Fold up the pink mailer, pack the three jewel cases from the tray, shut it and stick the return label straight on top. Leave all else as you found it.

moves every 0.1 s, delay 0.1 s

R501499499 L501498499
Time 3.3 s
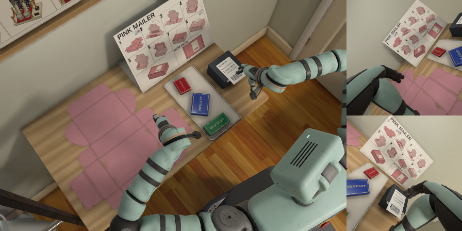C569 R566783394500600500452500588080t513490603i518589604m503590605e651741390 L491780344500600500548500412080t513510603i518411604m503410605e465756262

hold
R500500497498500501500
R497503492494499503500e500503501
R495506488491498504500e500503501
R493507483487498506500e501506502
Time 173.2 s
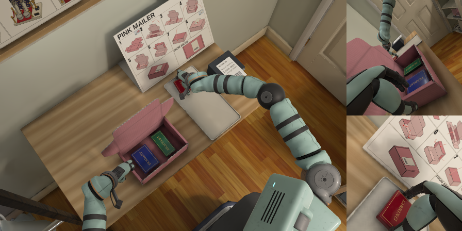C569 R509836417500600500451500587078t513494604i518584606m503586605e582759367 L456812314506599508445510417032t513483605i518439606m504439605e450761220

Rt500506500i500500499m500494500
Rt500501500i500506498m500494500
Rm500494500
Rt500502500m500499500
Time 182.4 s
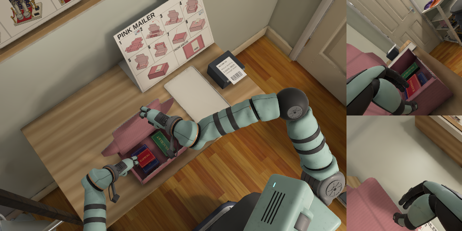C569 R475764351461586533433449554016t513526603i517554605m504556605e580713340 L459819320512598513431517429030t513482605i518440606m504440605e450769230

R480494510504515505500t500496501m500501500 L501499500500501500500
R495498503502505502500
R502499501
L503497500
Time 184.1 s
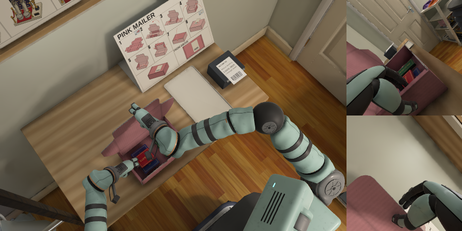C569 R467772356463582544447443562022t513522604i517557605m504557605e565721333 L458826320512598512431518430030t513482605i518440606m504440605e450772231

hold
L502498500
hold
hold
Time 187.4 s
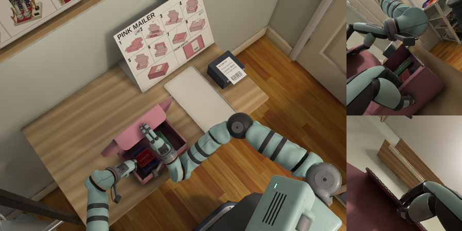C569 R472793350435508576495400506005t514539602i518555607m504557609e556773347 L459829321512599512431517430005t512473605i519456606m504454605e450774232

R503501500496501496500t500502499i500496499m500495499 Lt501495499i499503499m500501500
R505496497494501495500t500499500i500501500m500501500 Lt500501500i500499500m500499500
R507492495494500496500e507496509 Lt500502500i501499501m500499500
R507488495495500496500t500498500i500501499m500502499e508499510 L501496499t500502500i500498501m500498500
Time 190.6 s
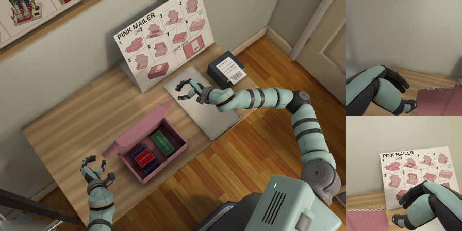C569 R504795388424565489485499599022t513522604i518557605m504557606e613786374 L431795323524564573595500468024t512479605i518442605m504443605e459733221

hold
hold
L502498499
hold
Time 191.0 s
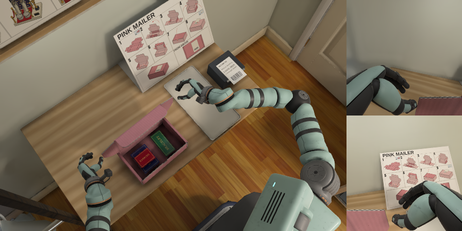C569 R504795388424565489485499599022t513522604i518557605m504557606e613787374 L429795325524564573595500469024t512479605i518442605m504443605e458733222

hold
R500499499
hold
hold
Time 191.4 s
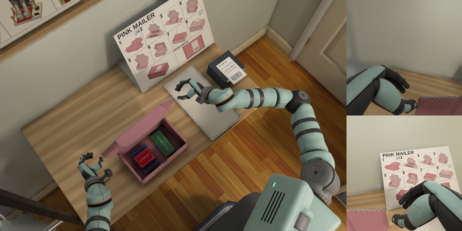C569 R504796388424565489485500599022t513522604i518557605m504557606e613787374 L429795325524564573595500469024t512479605i518442605m504443605e458734222

R500498498 L503498500500499500500
R493498492 L509498504
R486499486 L516499508500499500500e498503506
R482499483499499500500 L520499509500498500500e497506506
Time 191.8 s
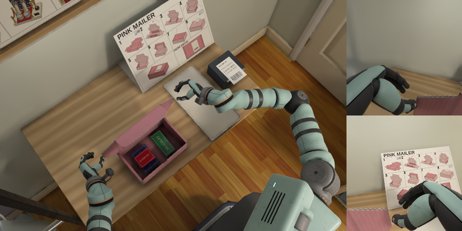C569 R502795386424565489485499599022t513522604i518557605m504557606e611787374 L431795326523564573595500470024t512479605i518442605m504443605e458733223

R483498484 L519499509e497506507
R491498490 L512499505e498504506
R498498496 L505498501e499502504
Le499502502
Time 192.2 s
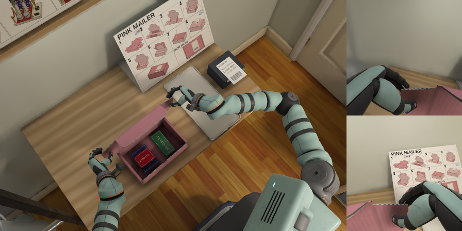C569 R496795380425565488484500599022t513522604i518557605m504557606e604788373 L438795329522564574596500472024t512479605i518442605m504443605e457735224

hold
hold
Rt500502500i500498500m500497500 Lt500497500i500502500m500502500
Rt500504500i500495500m500494500 Lt500494500i500504500m500504500
Rt500504500 Lm500504500
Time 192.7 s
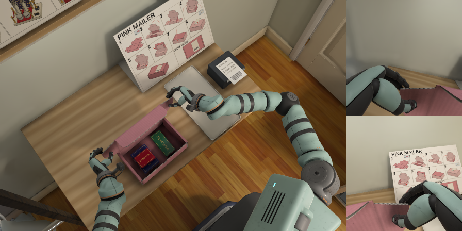C569 R495795380425564488484500599021t513522604i518556605m504557606e604788373 L438795329522564574596500472024t512479605i518442605m504443605e457736224

Rt500504500i500495500m500494499 Lt500495500i500504500m500504500
Rt500504500i500495500m500494499 Lt500495500i500504500m500504500
Rt500504500i500495500m500494500 Lt500495500i500504500m500504500
Rt500504500i500495500m500495500 Lt500495500i500504500m500505500
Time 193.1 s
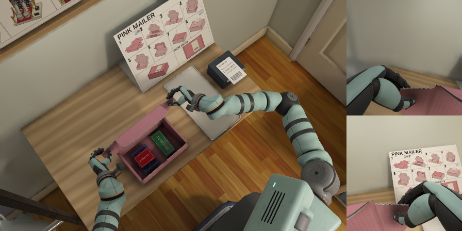C569 R496795380425564488484500599010t513527604i518550605m504550605e604788373 L438795329522564574596500472012t513472605i518447605m504448605e457736224

Rt500502500i500495500m500501500 Lt500495500i500504500m500505500
Rt500499500i500495500 Lt500500499i500504500m500499500
Rt501507498i500496498m500496498 Lt500500499i500505500
Rt502519492i499490494m500490496 Li500505500m500499499
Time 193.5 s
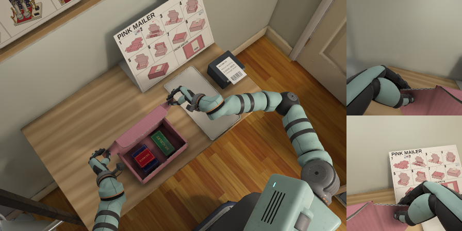C569 R496795380425564488484500599005t513529605i518545606m504549606e604788373 L438795329522564574596500472005t513469605i518452605m504450606e457736224

Rt504529485i498484490m500487494 Li500505500
Rt504530484i499484491m501487494 Lt501489496i500506497m500505498
Rt505528485 Lt503480492i499512494m500508497
R502498499 L502498499500499500500t502482493i499509495m500506498
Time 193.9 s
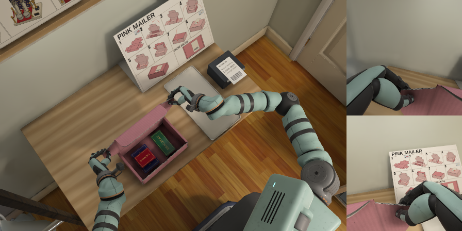C569 R495795380425565488484500599000t512533603i518542604m503547605e604788373 L438795329522564574596500472003t512469604i518457606m504450605e457736224

R504499495500503500500i499483491 L505499497500497500500t503481492i499510494m500506497
R506500490500506500500i499483490m497488493 L510500494500494501500t503480491i498512494m500507497e498504499
R505500488500507500500 L513500494500492500500t504480491m501508497e497507500
R502500486500508500500 L514500496500492500500t504478489i497515492m501510495e495512501
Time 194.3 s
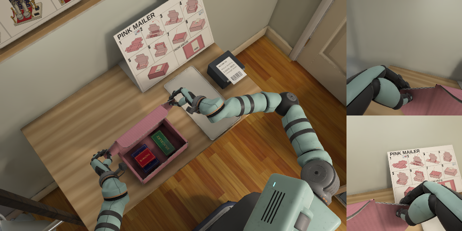C569 R497796378424564491489500599000t511534603i517542604m505546606e603788372 L440796328518564575597500476000t512465603i520457604m503451605e457736223

R501501485500509500500 L516500499500492500500t505476487i496517490m501512494e492520501
R499501483500509500500t509526486i498485491e482512492 L518500500500492500500t506476487i497519489m500513494e490528501
R497500481500508500500e477519488 L521500501500492499500i498521488e488538504
R495500480499507500500i498482490m503490495e475522485 L522500504500493499500e488548508
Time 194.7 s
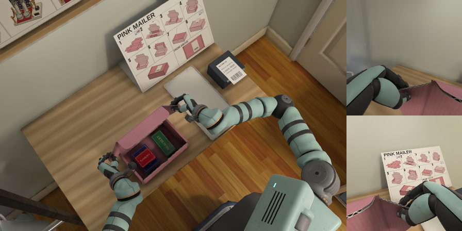C569 R498796373423564502502499600000t511534603i518543604m501545604e598791371 L445796326507564576599501490000t511462602i518455605m504451605e454744222

R493500481499507500500m503493497e472523481 L521500506500493500500i498523487m501509495e489560514
R492500483500507500500e472521479 L519500507500493500500t505475486m501506497e493567519
R494500488500505500500 L512500504500496500500t503473485i498521489e498547514
R496500492t501527485m500492496
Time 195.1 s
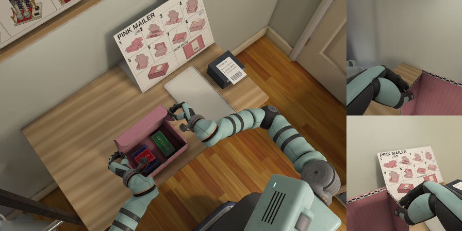C569 R496796367424564511514499599000t516533603i518546605m504543604e587801363 L452796328498565576600501502000t515465604i518453605m504456603e450768226

hold
L505500503
L504500503501502499500
Rt500520491i499485493m502495497 L505500503t501480490i499516493m500504498
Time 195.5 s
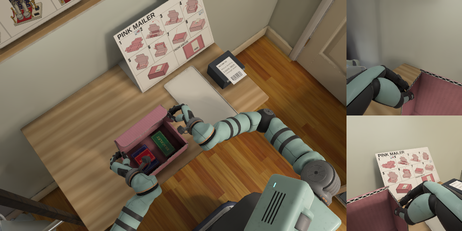C569 R496795366425564514517499598000t516534603i517546605m502542604e585802362 L452796327496565576600501505000t516465603i518453606m504456603e450772227

R498500492t500506498i500495498m501499499e498504497 L508500502t500494498i500505499m500501500e500508504
R498500490t500499500i501501500m500501500e496509493 L511499502t499501500i498500500m500499500e501512505
R499499490t500499500i503500500e495509492 L511498501t497501500i496499499m500498500e501513505
R499499490t499498500i501500500m500501500e495509492 L511497501t498502500i498500499m500497500e501514506
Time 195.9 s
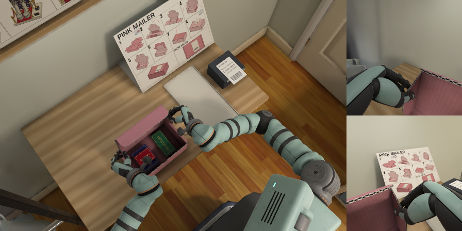C569 R495796364425565513517499599001t517533603i516550606m502545605e584804360 L454796327497564577600500504001t518467604i520450607m504455603e450774227

R495499489t499498499i501499499m500502499e490510488 L512498504500501500500t499502500i499500499m500497500e502518511
R495499491499496500500t498494500i501501499m500508500e493511489 L510499505500503500500t498505500i500499499m500494501e502517508
R508502500499488498500t496493500i501499498e515511502 L499502493498512500500t497506500i500501498e500504479
R521503510500479497500t495493501m501506501e539505518 L488504481496521500500t496506500i500503498m499496501
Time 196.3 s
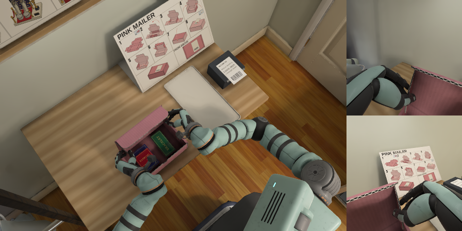C569 R494796361425565511514500599011t517529603i517557607m502547604e581809355 L457796329498564577600500502011t517471604i518444607m504451604e450781230

R523502516500475497500t496497501i501497499 L483502480496525501500t497503500i500503499m499498501
R520501520500475497500t499500501i501498499 L480500484497525501500
R516500522501475497500t500502500 L478499488497525501500m500499501
R512499525501477498500i500500501 L475499492498523501500t500499500
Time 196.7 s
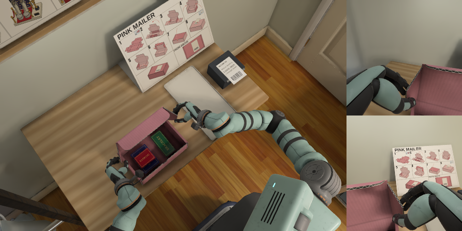C569 R502798366429569486480500598018t512523604i518554605m503553605e599808364 L451798321523569569595500469016t513476604i518446605m503447605e451774210

R503498532500484499500t500501500 L468497502500516501500i500499500
R496498535500491500500 L467497509500509500500
R496498522 L480499507
L495498502
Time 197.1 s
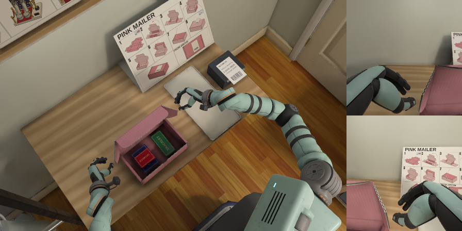C569 R504798379436571469456500590016t513525604i518554606m503553605e607804368 L438798321539571559584500446016t513475604i518446605m504446606e451772208

hold
R502498499500500500500
hold
R501499500
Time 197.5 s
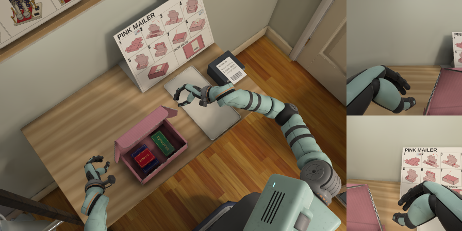C569 R503797380437571469455500590016t513525604i518554606m503553605e607803368 L437797321539571559584500445016t513475604i518446605m504446606e451772209

hold
Rm501501500 Lt500501500i500499500m500499499
R493498499500501500500t500494500i500506499m501506500 L502498509500501501500t500507500i500494500m500493499
R479498500t500492500i500508499m500508500 L503497525500502501500t500508500i500493500m500492500
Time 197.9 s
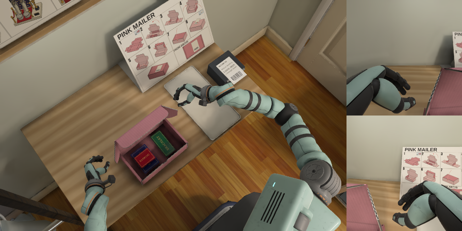C569 R503798381437571468455500590016t513525604i518554606m503553605e607803368 L436798322539571559584500445016t513475604i518446605m504446605e451772209

R475497496502496501500i500507500 L508496528501507501500
R480496486504487503500 L517496520503514503500
R485494480505480503500 L522495514504519505500
R485494480504477502500 L523494513503522504500
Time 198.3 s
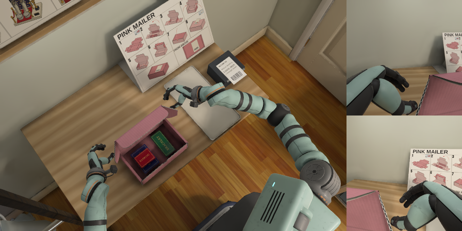C569 R494797378439571465448497585031t513518604i518562605m503561605e599802367 L440797332544571555576503435030t513482604i518439605m504439605e450776219

R484496481502482502500 L523496514502518502500
R483499483501491501500 L521498515501510501500t503502501
R488500487500497500500t504499501 L516499511t504501501
R495499493 L509500505t505501501
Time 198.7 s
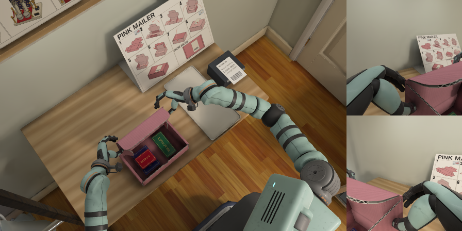C569 R487796370448571453428492569032t509517604i518562606m503561605e593800366 L449796338554571545557508418032t509483604i518439605m504439605e450780226

Rt505500500 L504499501500500500500t505499500
hold
Rt504501500 Lt504498500
Rt503501500i500499500 Lt503499500i500499500m500501500
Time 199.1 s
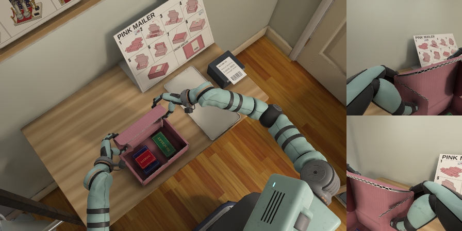C569 R485796368448571453427493568033t512516605i518562606m503561605e592800366 L451796339554571544557508418033t513484605i518439605m504439605e450780227

Rt501501500i500494500m500496500 Lt500499500i500504501m500505500
R500499500500502501500t500501500 L501499501501498500500
Ri500494500m500496500 L500499501501497500500m500505500
R500500500500502500500t500501500i500500499m500496500 L500499501i500499500m500505500
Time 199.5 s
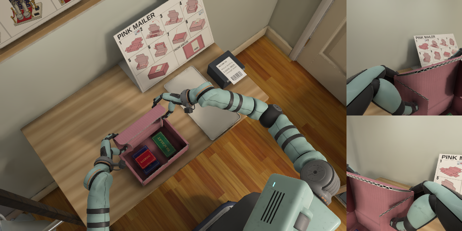C569 R485796368447571453428492569030t513515605i518559606m503559605e592800365 L451796339554571545558508419030t513484605i518440606m504442605e450780227

R499500501500503500500m500496500 L501500502500498500500m500505500
R499500501501503501500m500496501 L501500502501497501500t500495499i500505499m500501499
R499500500501502501500i500501500m500495500 L501500501501498501500t501489498i499510498m500502499
R500500500501502501500t500503500m501500500 L501500501501498501500t501483496i499513497m500504498
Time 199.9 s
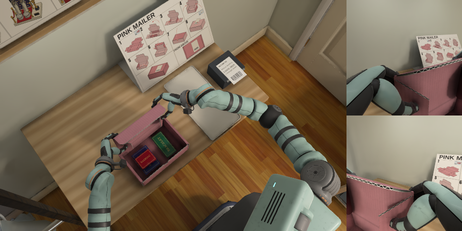C569 R484796369445571455431492572029t512515605i518558605m503554605e591801365 L451796340552571548560509421029t513485605i518441606m504445606e450780227

R502501498503502503500t501509499i499497500m500499499 L502501499503498502500t501483496m500505498
R505502494506501505500 L505502495505499505500t501489498i500509498m500505499
R509505489510500508500t500508499i500496500m500497499 L510505489510499509500t500495499m500502500
R513507485514500512500t500507499i500496500m500495499 L514507484515500512500t499496499i500508497m500502499
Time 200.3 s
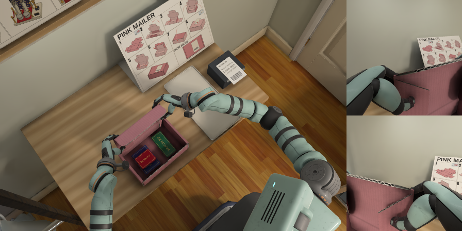C569 R485797368441571460433485573024t513518604i517557605m503554605e593804364 L451797340548571552562515423012t514473602i517448605m504449604e450781225

R517510482517500516500t500507499i500496499m500495499 L517511481518501515500t499495499i499509497m500502499
R518515479520500518500t500508498i500495498m500494498 L520516479520501517500t499494499
R518519479520500517500t500509498i500494498m500493498 L520520479520500517500t499492498i499510497m500504499
R517522480518500516500t500509498 L518523480518500515500m500505499
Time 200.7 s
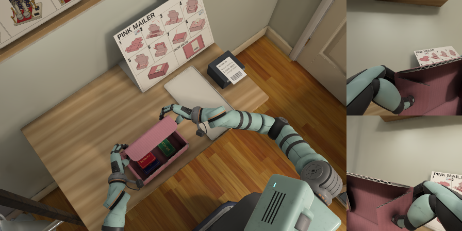C569 R491802361426564478440453564017t513522604i518553604m503551605e604819357 L458802332533564570554548431008t513471602i517450604m504450603e454794212

R515525483515500514500t500509498i500496499 L515527483515500513500i500509497
R512528486513500512500t501511498i500496500m501494498 L512530486514500512500t499493498m500504499
R508522490509500508500t501511497i500496499m501494498 L508524491510500508500t499492498i500507498m500504499
R503510496t502511497i500495499m500493498 L503512497i500505499m500505499
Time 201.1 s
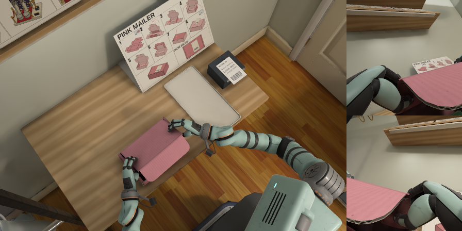C569 R497812354414550492453427550010t512526604i518548603m503549605e614835342 L464812325521550584541573446003t513470602i517455603m503453603e468818203

Rt502511497i500496499m500492497
R500500500500500500500m500492497 L499501500t501490497i500504499m501507498
Ri499497499m501491497
hold
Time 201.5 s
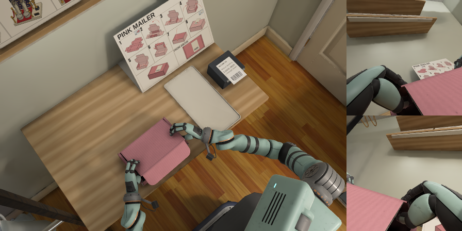C569 R498815353412548494455424547004t512529603i518544603m503548605e616837339 L465815324520548586539576449004t512471603i518457603m503452604e471821202

R500496501498499499500t501505499i500499500m500496499 L500496501498499499500t500495499i500502500m500503499
R499490502496499497500t499500500i501501500m499501500 L499490502496499497500t499500500i500499500m499500500
R499486503495499495500t500499500i501502500m499502500 L499486502495499495500t500501500m499498500
R499484503494499495500t500498500i500502500m500503500 L499485501494499495500t500502500i500498500m500497500
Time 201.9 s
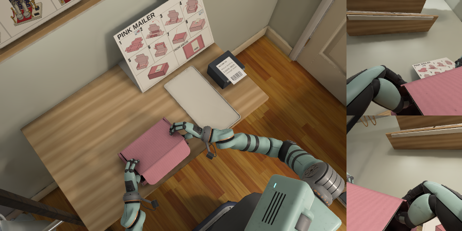C569 R498813353413549492453426549004t512528604i517544603m504547605e615835342 L464813324520550585541574447004t512472604i518456604m504453605e470819203

R504484508494499495500t500499499i500502500m500502499 L494484497494499495500t501501499i500498499m500498499
R511484515494499495500t501498499i500502500m500503499 L486484491494500495500t501502499i500498499m500497499
R517483520495501493500t501491500i500511501m500510500 L478486488493501496500t501503500i499494500m500494500
R520482523497502491500t501483500i500521501m500515500 L473490488491503497500t501505501i499492501
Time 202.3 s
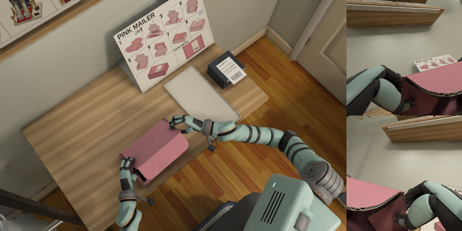C569 R499807357418555486447435554012t512525603i518549603m503551604e615828351 L461807323523555580548565441013t511476603i518451604m503449604e463809201

R515483517499503489500t500481501i500523502m500516501 L477495493490504500500t501502501i499492501m500496501
R508486506501504489500t500485501i500517501m500517501 L486499501490505502500i500496501
R503487499503504489500t500492500 L491501505490505503500i500499500
R502488498503504489500t500497500m500507500 L493502506490505504500
